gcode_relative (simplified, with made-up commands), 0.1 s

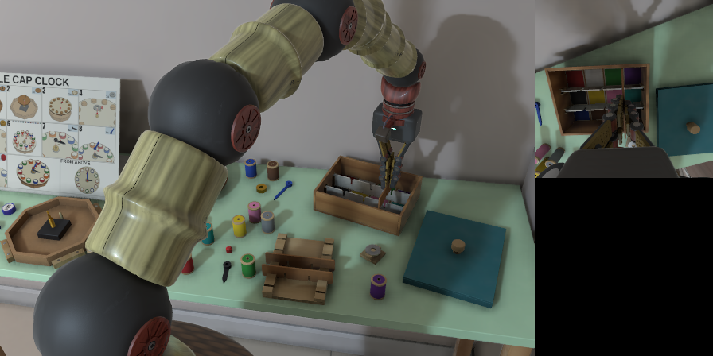R 772 -187 87, -1 0 -100, -17 -99 0, 2. Base. Camera -217 -280 843, 74 29 -61, 33 -94 -5

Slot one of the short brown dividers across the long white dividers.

G91 G1 X-0.2 Y0.2 Z-8.4 A0.0 B0.0 C0.0 S0.0
